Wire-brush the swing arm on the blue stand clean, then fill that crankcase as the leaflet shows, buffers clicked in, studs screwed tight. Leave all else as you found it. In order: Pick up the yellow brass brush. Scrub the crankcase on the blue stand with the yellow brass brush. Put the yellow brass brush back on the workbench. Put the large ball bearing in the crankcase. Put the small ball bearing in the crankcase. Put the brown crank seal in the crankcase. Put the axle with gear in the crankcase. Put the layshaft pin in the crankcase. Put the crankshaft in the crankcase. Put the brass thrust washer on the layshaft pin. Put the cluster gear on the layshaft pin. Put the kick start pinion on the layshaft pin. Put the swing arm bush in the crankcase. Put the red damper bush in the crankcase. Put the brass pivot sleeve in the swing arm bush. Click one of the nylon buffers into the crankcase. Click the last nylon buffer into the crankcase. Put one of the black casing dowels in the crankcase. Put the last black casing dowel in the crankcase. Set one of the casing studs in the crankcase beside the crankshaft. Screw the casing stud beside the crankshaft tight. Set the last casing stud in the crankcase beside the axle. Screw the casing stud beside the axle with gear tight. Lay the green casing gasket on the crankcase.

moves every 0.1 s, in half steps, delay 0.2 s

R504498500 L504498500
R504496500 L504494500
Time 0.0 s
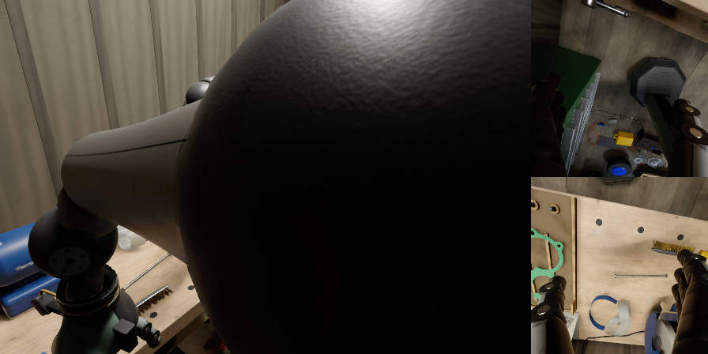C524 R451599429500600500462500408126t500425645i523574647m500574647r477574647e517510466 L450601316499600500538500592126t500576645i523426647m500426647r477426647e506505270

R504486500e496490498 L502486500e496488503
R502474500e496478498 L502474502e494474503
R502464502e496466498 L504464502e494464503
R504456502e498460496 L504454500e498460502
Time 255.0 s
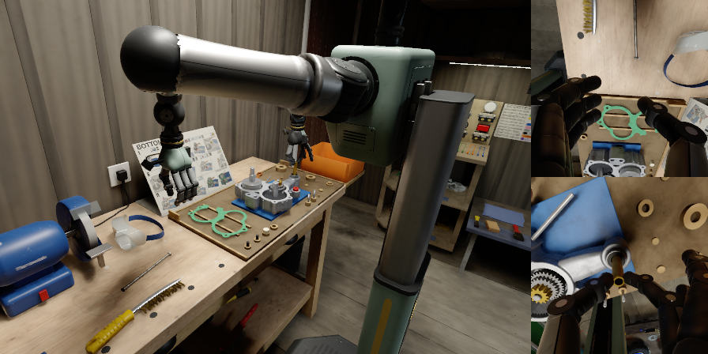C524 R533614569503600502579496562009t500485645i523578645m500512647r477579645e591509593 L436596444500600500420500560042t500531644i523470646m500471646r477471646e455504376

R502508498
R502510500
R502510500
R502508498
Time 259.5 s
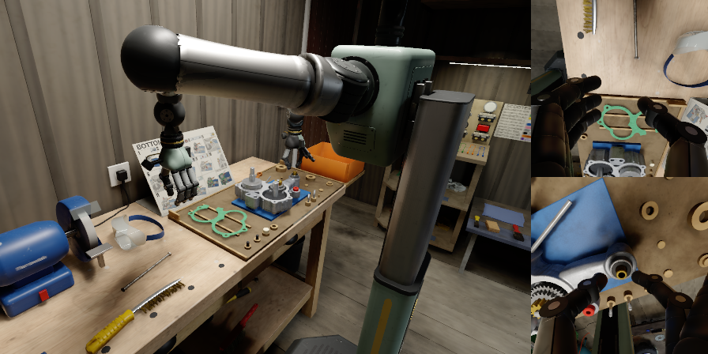C524 R529619570504600501583496555030t500475645i523602629m500523647r477601631e587512593 L436596444500600500420500560042t500531644i523470646m500471646r477471646e455504376

R402496526502566500500
R400498526502568500500
R400496526504568502500
R403498520504570502500
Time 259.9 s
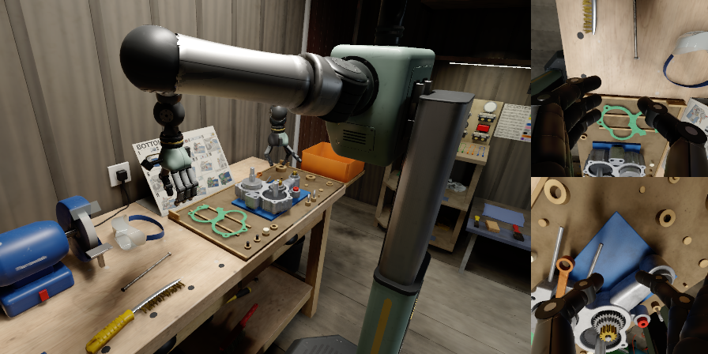C524 R507619576505600500600495508038t500471645i523602629m500527647r477601631e567515587 L436596444500600500420500560042t500531644i523470646m500471646r477471646e455504376

R409500517504574502500e416512445
R420502512504574502500e420512444
R424500509504576502500e427524439
R439504501504574502500e439528442
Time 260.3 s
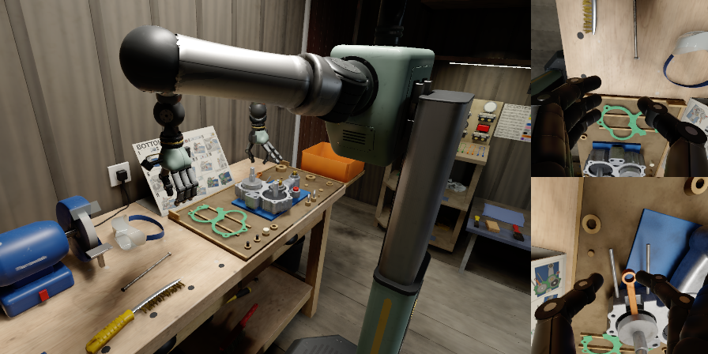C524 R486619580504600499589496455038t500471645i523602629m500527647r477601631e550518576 L436596443500600500420500560042t500531644i523470646m500471646r477471646e455504376

R450506494504574502500
R463508489504576502500
R474510483502574502500
R485512476502576502500e479518473
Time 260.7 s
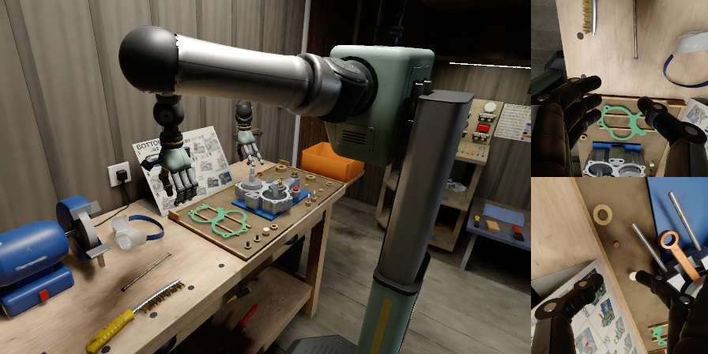C524 R473620579503600499550497414038t500471645i523602629m500527647r477601631e539524565 L436596443500600500420500560042t500531644i523470646m500471646r477471646e455504376

R493514471502576502500e492508487
R499510474502574502500e497506496
R503510476502576502500e500506498
R504512480502574502500e500512498
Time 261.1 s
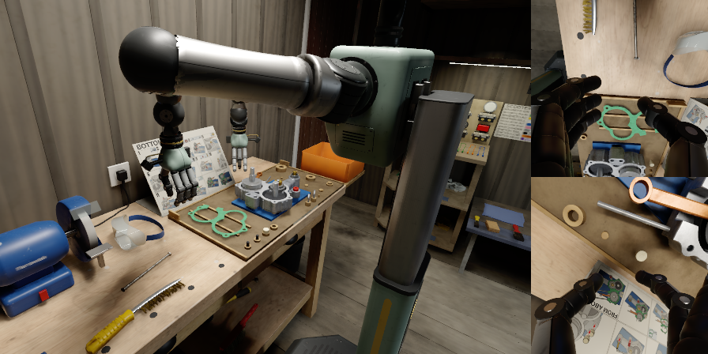C524 R469623575502600499503499400038t500471645i523602629m500527647r477601631e537526563 L436596443500600500420500560042t500531644i523470646m500471646r477471646e455504376

R502514480502570502500
R503532474500548500500
R502546470500524500500
R503546478
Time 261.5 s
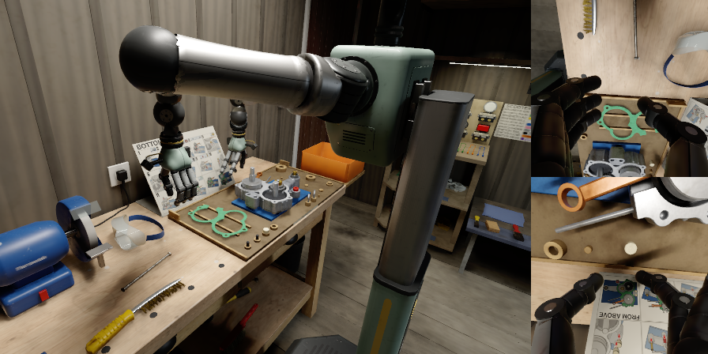C524 R468626570500600500449500414038t500471645i523602629m500527647r477601631e538528563 L436596443500600500420500560042t500531644i523470646m500471646r477471646e455504376

R503534490500502502500
R504516498
R506504501
hold
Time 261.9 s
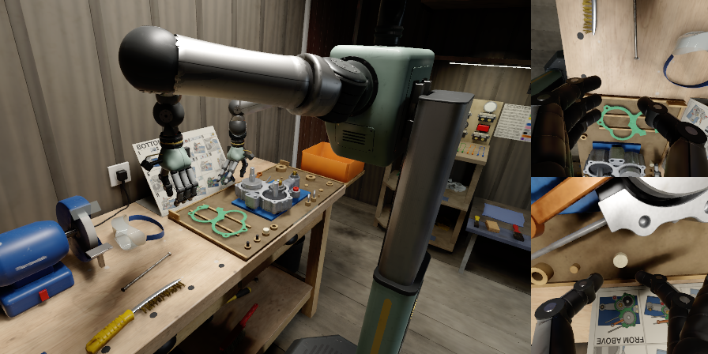C524 R468635565500600499440500420038t500471645i523602629m500527647r477601631e536534560 L435596443500600500420500560042t500531644i523470646m500471646r477471646e455504376

hold
hold
hold
hold
hold
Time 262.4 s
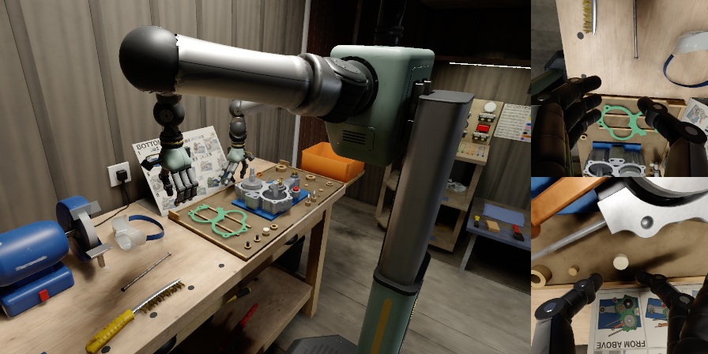C524 R468636566500600499440499420038t500471645i523602629m500527647r477601631e536535560 L436596443500600500420500560042t500531644i523470646m500471646r477471646e455504376

hold
R507510495
R507522491
R507526491
R506526497
R506526499
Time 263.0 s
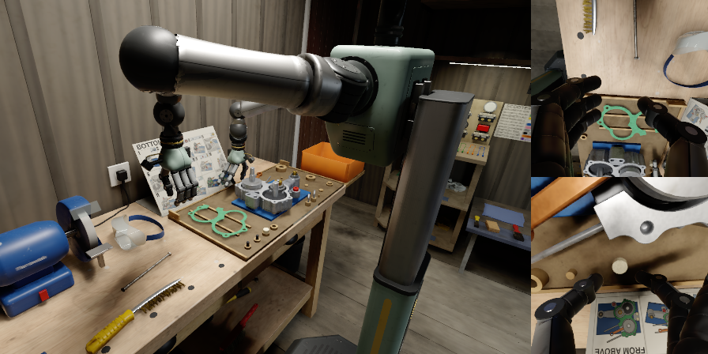C524 R469639564500600499440499420038t500471645i523602629m500527647r477601631e536537559 L436596443500600500420500560042t500531644i523470646m500471646r477471646e455504376

R504520498
R504510498
hold
R504498500
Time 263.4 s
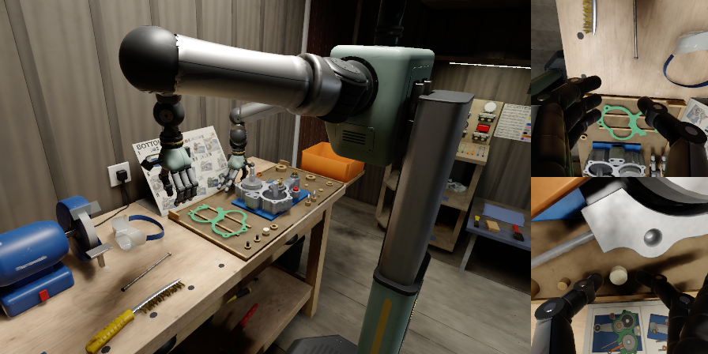C524 R469645564500600499440499420038t500471645i523602629m500527647r477601631e535540556 L436596443500600500420500560042t500531644i523470646m500471646r477471646e455504376

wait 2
Rt500502500m500498500r500502498
Rt500505500m500494500
hold
Rt500505500m500494500
Rt500505500m500494500
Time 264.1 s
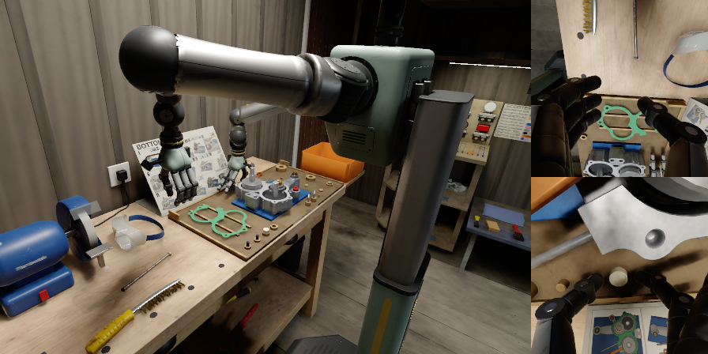C524 R469645564500600499440499420035t500473645i523602629m500525647r477600631e535540556 L436596443500600500420500560042t500531644i523470646m500471646r477471646e455504376

Rt500505500m500494500
Rt500505500m500494500
Rt500505500m500494500
Rt500501500m500497499
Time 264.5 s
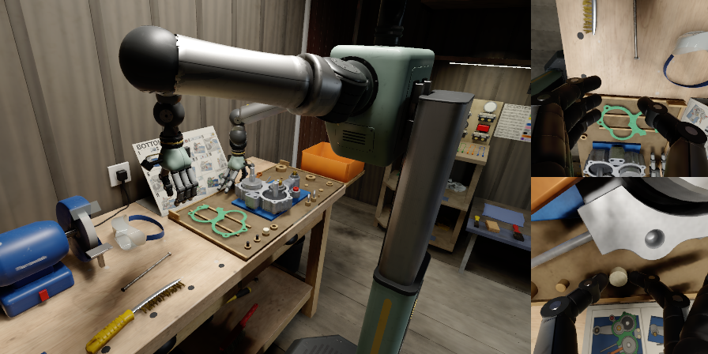C524 R469645564500600499440499420021t500479645i523602629m500517647r477600632e535540556 L436596443500600500420500560042t500531644i523470646m500471646r477471646e455504376

Rt500505498i500499501m500491496r500501499
Rt500510496i500496504m500484492r500498502
Rt500513495i500492506m500480491r500495504
Ri500492506m500482492r500493505
